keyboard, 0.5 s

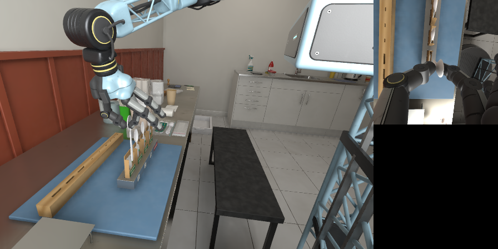R -175 239 577, 15 93 33, 99 -14 -6, 0, tips 0 -12 176, 30 111 168, 0 11 178, -30 110 167. Base. Camera 482, 2 37 93, 100 -7 0

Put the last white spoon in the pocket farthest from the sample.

> a7 f30
